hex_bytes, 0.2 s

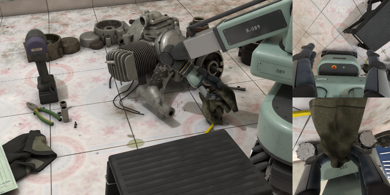R 257 774 1196, 77 56 -29, 45 -17 88, 3, tips 0 -14 143, 12 4 144, -12 8 146. L 338 370 526, 0 100 0, -85 0 53, 126, tips 0 75 145, 12 -74 147, -12 -74 147. Camera 895, -2 54 84, 100 3 0

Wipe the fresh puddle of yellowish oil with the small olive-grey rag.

87D7DB8798098BD7F9FFF800800800800800800800800800800800800800800800000800800800800800800800800800
